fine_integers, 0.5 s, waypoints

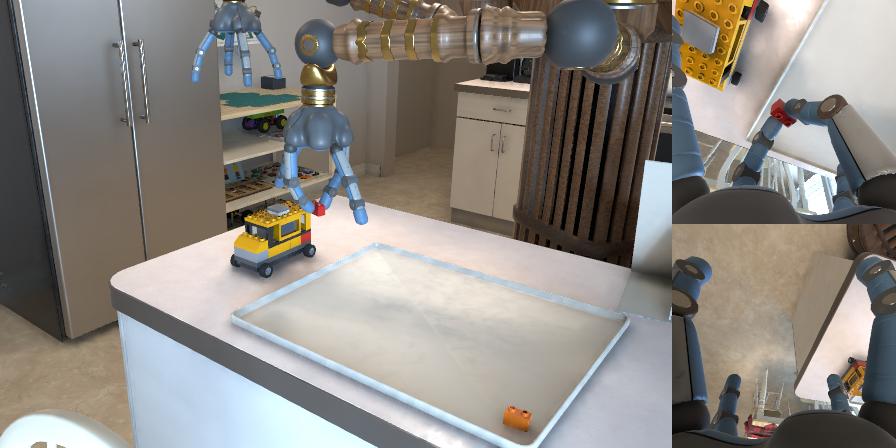R 752 -350 1233, 0 0 -100, 0 100 0, 195, tips 0 -110 179, 109 0 179, 0 109 179, -109 0 179. L 753 265 1073, 2 1 -100, -97 -25 -2, 12, tips 0 15 179, 132 0 168, 0 -17 179, -132 0 168. Base. Camera 1128 1309 1439, -35 -87 -35, -93 37 1
75186,-35033,123279,-2,-31386,19,19540,0,-10960,17892,10939,2,17899,0,10940,17898,-10943,2,17897,75270,26507,107302,-24674,19111,-81,1194,0,1474,17864,13222,3,16826,-2,-1680,17886,-13228,-9,16822,0,0,0

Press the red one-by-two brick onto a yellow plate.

75159,-35055,123272,-2,-31383,10,19540,0,-10955,17894,10935,2,17900,0,10935,17900,-10935,2,17900,74527,14748,106988,-26426,16325,-225,0,0,1134,17684,13201,4,16839,-2,-1101,17582,-13213,-9,16831,-2,0,1
